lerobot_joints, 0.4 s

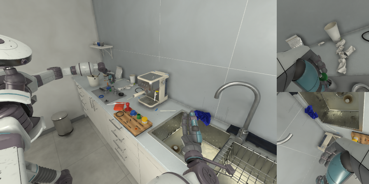R joints 115 91 -111 89 25 54 -117, 682 -590 325, 52 48 70, 47 53 -71, 36, tips 21 30 153, 34 86 155, 9 86 155. L joints 99 61 -79 81 55 -64 53, 857 534 121, 0 1 -100, -90 -45 0, 22, tips 22 -38 153, 34 -80 154, 8 -80 154. Torso joints 488. Base. Camera 217 -811 696, 55 71 -45, 77 -63 -5
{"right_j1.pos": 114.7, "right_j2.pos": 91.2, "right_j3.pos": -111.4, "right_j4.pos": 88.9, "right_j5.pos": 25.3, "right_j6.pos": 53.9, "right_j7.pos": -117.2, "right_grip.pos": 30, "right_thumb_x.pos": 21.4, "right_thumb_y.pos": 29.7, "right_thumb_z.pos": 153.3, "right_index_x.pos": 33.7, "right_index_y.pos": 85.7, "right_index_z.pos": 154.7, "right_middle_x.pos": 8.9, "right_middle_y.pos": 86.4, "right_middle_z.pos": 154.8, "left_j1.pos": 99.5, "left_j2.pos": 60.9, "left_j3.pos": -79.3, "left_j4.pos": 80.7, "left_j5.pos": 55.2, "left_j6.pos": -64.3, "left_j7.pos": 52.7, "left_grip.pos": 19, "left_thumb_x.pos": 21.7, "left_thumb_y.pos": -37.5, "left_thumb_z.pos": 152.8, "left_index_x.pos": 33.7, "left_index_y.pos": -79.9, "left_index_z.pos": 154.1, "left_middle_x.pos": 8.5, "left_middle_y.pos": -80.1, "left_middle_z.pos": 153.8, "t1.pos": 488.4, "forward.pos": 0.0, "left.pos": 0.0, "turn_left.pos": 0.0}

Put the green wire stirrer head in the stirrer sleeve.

{"right_j1.pos": 114.5, "right_j2.pos": 91.1, "right_j3.pos": -111.5, "right_j4.pos": 88.8, "right_j5.pos": 25.4, "right_j6.pos": 54.0, "right_j7.pos": -117.3, "right_grip.pos": 30, "right_thumb_x.pos": 21.3, "right_thumb_y.pos": 29.6, "right_thumb_z.pos": 153.3, "right_index_x.pos": 33.8, "right_index_y.pos": 85.7, "right_index_z.pos": 154.7, "right_middle_x.pos": 9.0, "right_middle_y.pos": 86.3, "right_middle_z.pos": 154.7, "left_j1.pos": 101.1, "left_j2.pos": 60.1, "left_j3.pos": -78.3, "left_j4.pos": 92.3, "left_j5.pos": 56.0, "left_j6.pos": -68.5, "left_j7.pos": 52.6, "left_grip.pos": 6, "left_thumb_x.pos": 22.7, "left_thumb_y.pos": -48.5, "left_thumb_z.pos": 149.9, "left_index_x.pos": 33.1, "left_index_y.pos": -75.1, "left_index_z.pos": 152.8, "left_middle_x.pos": 8.3, "left_middle_y.pos": -75.1, "left_middle_z.pos": 152.0, "t1.pos": 489.6, "forward.pos": 0.0, "left.pos": 0.1, "turn_left.pos": 0.0}
